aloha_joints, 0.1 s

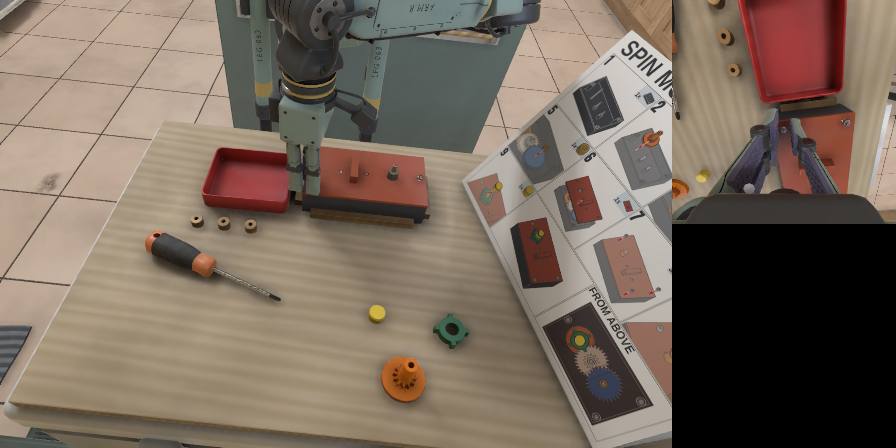R joints -75 110 69 120 62 96 -136, 596 61 79, 0 0 -100, -100 7 0, 14. Torso joints 563. Base. Camera 1032 135 516, -63 -3 -78, -14 99 7
[-1.313, 1.925, 1.212, 2.092, 1.085, 1.682, -2.369, 0.12, 0.563, 0.000, 0.000, 0.000]

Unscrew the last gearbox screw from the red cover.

[-1.286, 1.839, 1.162, 2.100, 1.126, 1.767, -1.888, 0.12, 0.562, 0.000, 0.000, 0.000]
